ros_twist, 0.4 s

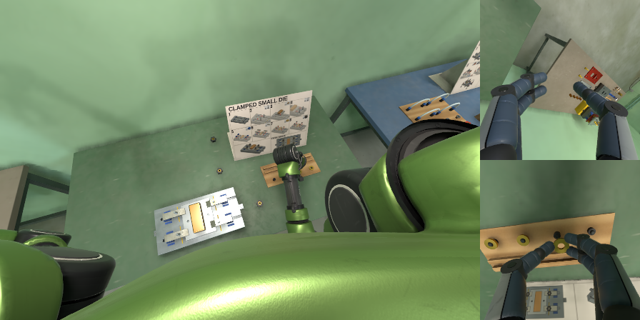R 333 -324 64, 0 0 -100, -1 100 0, 15, tips 0 -17 145, 12 15 146, -12 16 146. L 208 778 483, -11 37 -92, -54 76 37, 40, tips 0 29 146, 12 -28 147, -12 -28 147. Base. Camera 92 -13 856, 42 -11 -90, -25 -97 0

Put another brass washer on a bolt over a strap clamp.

right_twist: {linear: {x: -0.061, y: 0.238, z: 0.070}, angular: {x: 0.00, y: -0.01, z: 0.86}}
right_gripper: {position: 0.000}
right_thumb: {thumb_x: 0.000, thumb_y: 0.003, thumb_z: 0.000}
right_index: {index_x: 0.000, index_y: -0.005, index_z: -0.002}
right_middle: {middle_x: 0.000, middle_y: 0.000, middle_z: 0.000}
left_twist: {linear: {x: 0.000, y: 0.000, z: 0.000}, angular: {x: 0.00, y: 0.00, z: 0.00}}
left_gripper: {position: 0.040}
left_thumb: {thumb_x: 0.000, thumb_y: 0.000, thumb_z: 0.000}
left_index: {index_x: 0.000, index_y: 0.000, index_z: 0.000}
left_middle: {middle_x: 0.000, middle_y: 0.000, middle_z: 0.000}
cmd_vel: {linear: {x: 0.000, y: 0.000}, angular: {z: 0.000}}
